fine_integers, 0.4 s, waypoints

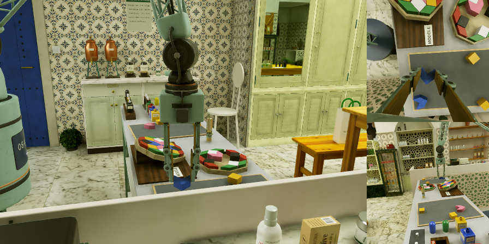R 637 -283 829, 1 0 -100, 98 -21 1, 49. Camera 449 -1046 1204, 23 93 -27, 97 -24 1
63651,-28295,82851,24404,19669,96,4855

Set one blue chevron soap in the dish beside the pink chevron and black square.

73906,-19509,84578,28219,13826,1,3893
